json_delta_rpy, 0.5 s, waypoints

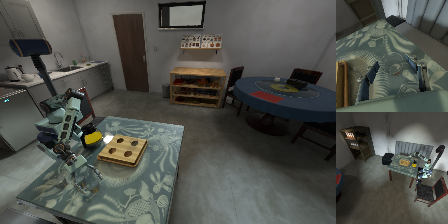R 657 -382 829, 74 -26 -62, -33 -94 0, 90. Base. Camera 1188 -682 1579, -20 83 -52, 97 23 -1

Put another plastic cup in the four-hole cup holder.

{"arm": {"position": {"x": 2.5, "y": -0.2, "z": -3.4}, "rotation": {"roll": -0.1, "pitch": 0.0, "yaw": -0.5}, "grip": 0.45}}
